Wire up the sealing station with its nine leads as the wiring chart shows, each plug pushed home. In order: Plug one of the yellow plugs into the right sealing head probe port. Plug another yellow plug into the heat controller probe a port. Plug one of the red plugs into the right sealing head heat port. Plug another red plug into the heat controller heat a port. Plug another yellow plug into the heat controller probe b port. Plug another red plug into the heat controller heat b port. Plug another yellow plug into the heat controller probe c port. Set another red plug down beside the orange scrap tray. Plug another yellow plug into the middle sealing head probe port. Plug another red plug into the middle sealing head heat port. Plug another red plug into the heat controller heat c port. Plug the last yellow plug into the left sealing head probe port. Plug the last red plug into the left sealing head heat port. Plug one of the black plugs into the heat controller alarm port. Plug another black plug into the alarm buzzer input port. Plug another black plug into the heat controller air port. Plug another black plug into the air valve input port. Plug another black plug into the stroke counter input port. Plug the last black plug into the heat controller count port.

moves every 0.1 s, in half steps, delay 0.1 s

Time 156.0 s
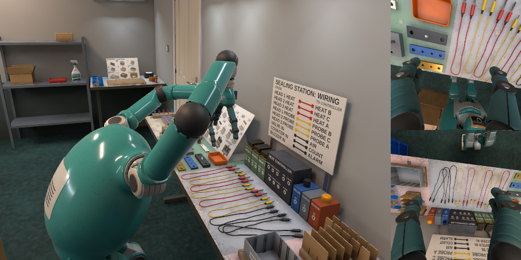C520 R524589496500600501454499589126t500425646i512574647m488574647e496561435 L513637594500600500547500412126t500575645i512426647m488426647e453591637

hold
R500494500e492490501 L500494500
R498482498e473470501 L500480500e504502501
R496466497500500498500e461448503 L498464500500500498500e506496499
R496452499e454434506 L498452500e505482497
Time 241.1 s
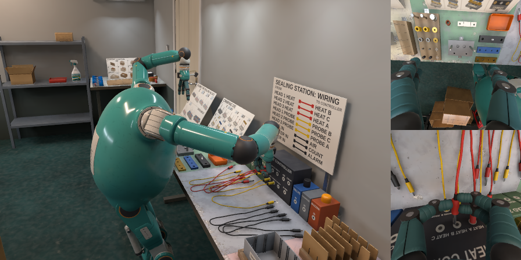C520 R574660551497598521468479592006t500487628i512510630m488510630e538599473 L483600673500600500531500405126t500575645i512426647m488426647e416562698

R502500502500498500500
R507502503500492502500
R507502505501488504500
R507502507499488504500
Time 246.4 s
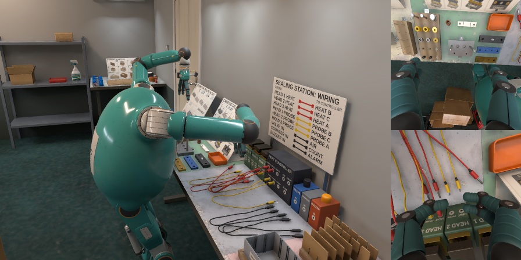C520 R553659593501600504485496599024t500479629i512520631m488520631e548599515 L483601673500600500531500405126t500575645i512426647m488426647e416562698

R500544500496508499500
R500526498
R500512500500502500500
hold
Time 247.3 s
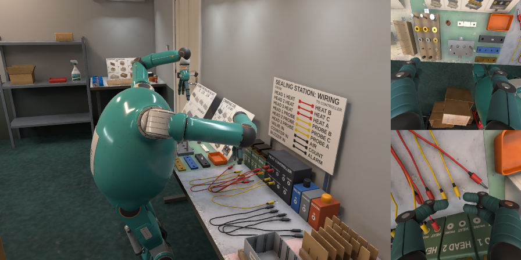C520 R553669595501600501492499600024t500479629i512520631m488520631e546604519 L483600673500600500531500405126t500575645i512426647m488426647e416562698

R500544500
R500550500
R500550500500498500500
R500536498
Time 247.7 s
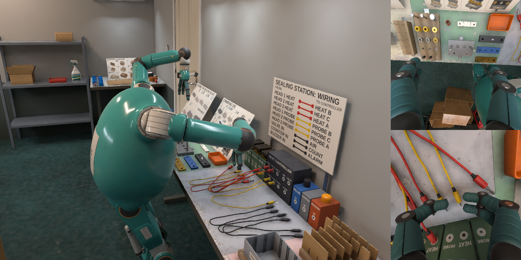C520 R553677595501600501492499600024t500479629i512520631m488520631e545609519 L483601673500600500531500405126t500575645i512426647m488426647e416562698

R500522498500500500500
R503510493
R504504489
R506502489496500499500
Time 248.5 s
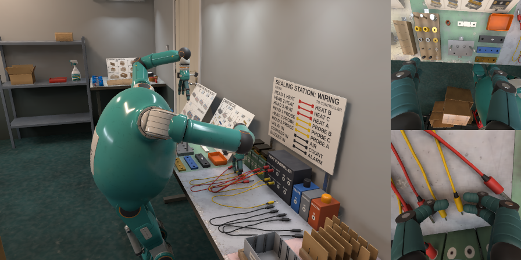C520 R553683593501600494491506599024t500479629i512520631m488520631e544611522 L483600673500600500531500405126t500575645i512426647m488426647e416562698

hold
R500502498498500500500i500501501
Rm500501501
Ri500501501m500501501
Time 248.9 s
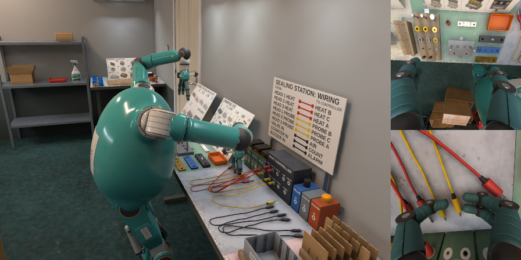C520 R553684593502599487491513599023t500479629i512519630m488519630e544611527 L483600673500600500531500405126t500575645i512426647m488426647e416562698

R500504500
Rt500505500i500496501m500496501
hold
Rt500505500i500495500m500495500
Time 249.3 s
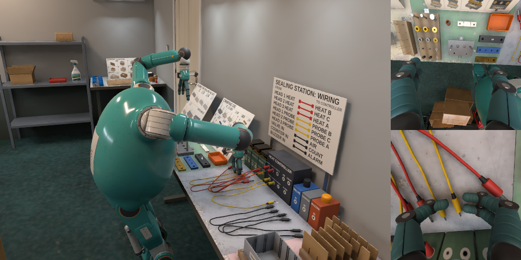C520 R553684594502599487491513599022t500480630i512518630m488519630e544611527 L483601673500600500531500405126t500575645i512426647m488426647e416562698

Rt500503500i500495500m500495500
Rt500503500i500495500m500495500
Rt500503500i500495500m500495500
R500502498t500498499i500495500m500501500
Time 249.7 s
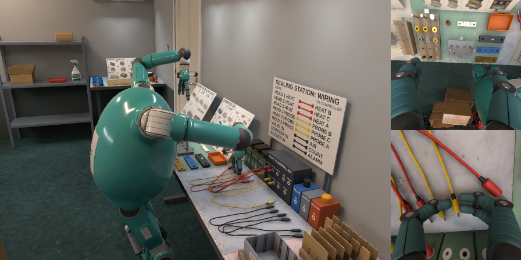C520 R553684594502599487491513599011t500485630i512512630m488513630e544611527 L483601673500600500531500405126t500575645i512426647m488426647e416562698

Ri500495500
Rt500498500i500495500
Rt500502500i500500499m500500501
Rt500509496i500496497m500494498
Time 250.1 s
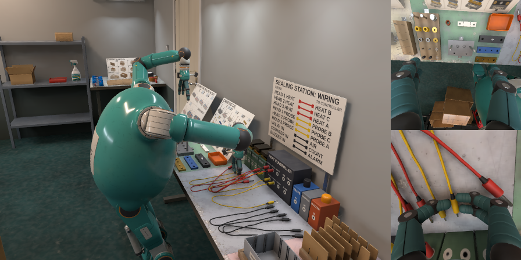C520 R553684593502599487491513599010t500483629i512507630m488513630e544611527 L483600673500600500531500405126t500575645i512426647m488426647e416562698

Rt500516491i500491494m500489495
R500498500t500517489i500487492m500487492
R500490500i500486491m500488493
R500478500502500500500t500516490i500486492m500487493e506482497
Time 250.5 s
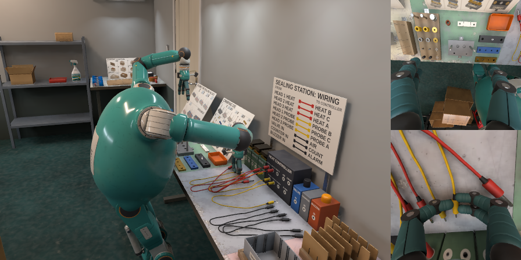C520 R553684593502599487491513599004t500488628i512507630m488510629e544611527 L483600673500600500531500405126t500575645i512426647m488426647e416562698

R500464502
R500450500504498501500t500516489i500485491
R500434500508496501500
R502422500512494500500t500517489m500486492
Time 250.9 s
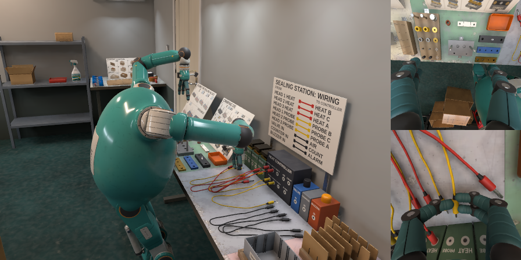C520 R553677593502599488491512599003t500488629i512507630m488510630e545607525 L483600673500600500531500405126t500575645i512426647m488426647e416562698

R502416498514494501500
R504420489514494501500
R512436467514494501500
R524458443514494501500
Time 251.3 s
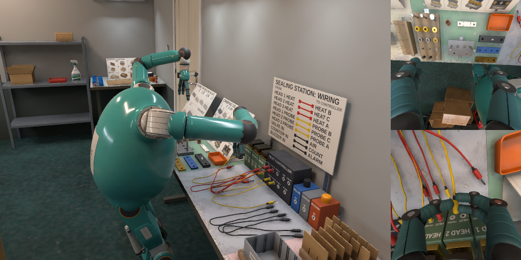C520 R553660593502600499486502599003t500488629i512507631m488510630e547599517 L483600673500600500531500405126t500575645i512426647m488426647e416562698

R532480427515494503500e499488405
R534494421515494503500
R536500418515494503500
R536500418514494501500
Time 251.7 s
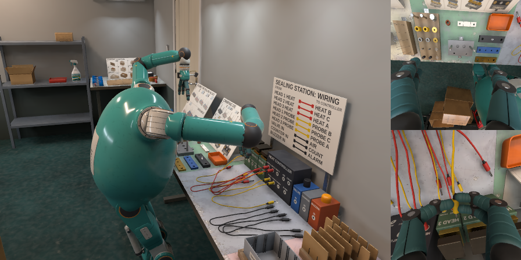C520 R560654579500600510482490598003t500488629i512507631m488510630e547597498 L483601673500600500531500405126t500575645i512426647m488426647e416562698

R536502418513494502500
R534500419513494504500
R536500418515494503500
R536500420514494501500
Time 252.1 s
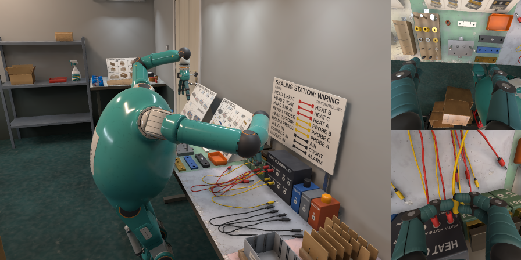C520 R568654561498598520478480595003t500488629i512507631m488510630e541597479 L483600673500600500531500405126t500575645i512426647m488426647e416562698

R536500420514494501500
R535508423515494503500
R529532436515494503500e475506462
R522554455513494504500
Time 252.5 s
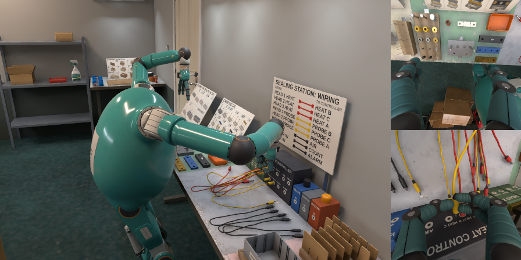C520 R576655545495595531474469592003t500488629i512507631m488510630e534597465 L483600673500600500531500405126t500575645i512426647m488426647e416562698

R514572477513494502500
R509574494513494502500
R511564502509496503500
R515544505506498501500
